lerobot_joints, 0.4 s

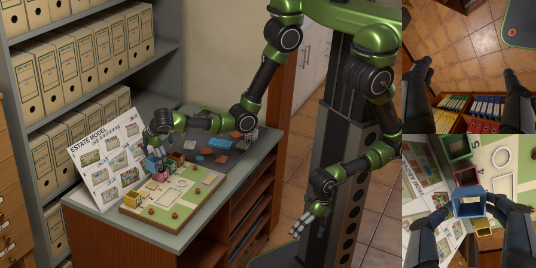R joints 9 18 87 -35 -85 -122, 590 -369 928, -1 0 -100, -32 95 0, 51, tips 0 -33 145, 12 35 146, -12 35 146. L joints -3 -41 125 0 -99 3, 236 216 827, 43 0 -90, -90 1 -43, 126, tips 0 75 145, 12 -74 147, -12 -74 147. Torso joints 697. Base. Camera 1261 1211 2095, -42 -74 -52, -87 49 0
{"right_j1.pos": 9.3, "right_j2.pos": 18.4, "right_j3.pos": 87.5, "right_j4.pos": -35.0, "right_j5.pos": -85.5, "right_j6.pos": -121.8, "right_grip.pos": 40, "right_thumb_x.pos": 0.0, "right_thumb_y.pos": -33.3, "right_thumb_z.pos": 144.9, "right_index_x.pos": 11.5, "right_index_y.pos": 34.7, "right_index_z.pos": 146.4, "right_middle_x.pos": -11.5, "right_middle_y.pos": 34.6, "right_middle_z.pos": 146.4, "left_j1.pos": -2.7, "left_j2.pos": -40.6, "left_j3.pos": 125.2, "left_j4.pos": 0.4, "left_j5.pos": -98.9, "left_j6.pos": 2.5, "left_grip.pos": 100, "left_thumb_x.pos": 0.0, "left_thumb_y.pos": 75.2, "left_thumb_z.pos": 145.4, "left_index_x.pos": 11.5, "left_index_y.pos": -74.1, "left_index_z.pos": 146.5, "left_middle_x.pos": -11.5, "left_middle_y.pos": -74.1, "left_middle_z.pos": 146.5, "t1.pos": 696.5, "forward.pos": 0.0, "left.pos": 0.0, "turn_left.pos": 0.0}

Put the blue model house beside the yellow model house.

{"right_j1.pos": 3.5, "right_j2.pos": 27.7, "right_j3.pos": 67.8, "right_j4.pos": -33.8, "right_j5.pos": -73.5, "right_j6.pos": -120.4, "right_grip.pos": 29, "right_thumb_x.pos": 0.0, "right_thumb_y.pos": -21.0, "right_thumb_z.pos": 142.1, "right_index_x.pos": 11.5, "right_index_y.pos": 24.4, "right_index_z.pos": 144.5, "right_middle_x.pos": -11.5, "right_middle_y.pos": 24.3, "right_middle_z.pos": 144.5, "left_j1.pos": -2.8, "left_j2.pos": -40.7, "left_j3.pos": 125.3, "left_j4.pos": 0.4, "left_j5.pos": -98.8, "left_j6.pos": 2.6, "left_grip.pos": 100, "left_thumb_x.pos": 0.0, "left_thumb_y.pos": 75.2, "left_thumb_z.pos": 145.4, "left_index_x.pos": 11.5, "left_index_y.pos": -74.1, "left_index_z.pos": 146.5, "left_middle_x.pos": -11.5, "left_middle_y.pos": -74.1, "left_middle_z.pos": 146.5, "t1.pos": 696.5, "forward.pos": 0.1, "left.pos": 0.0, "turn_left.pos": 0.0}
